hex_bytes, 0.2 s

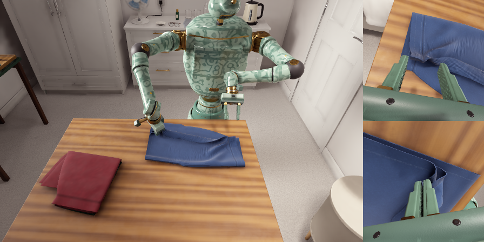R -128 835 900, 2 97 26, -57 -20 80, 3. L 256 744 916, -5 65 -76, -100 -3 5, 50. Base. Camera 866, 0 64 77, 100 0 0

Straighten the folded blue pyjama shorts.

7F482D79D850830816FDC8008008008008008008C4800800800
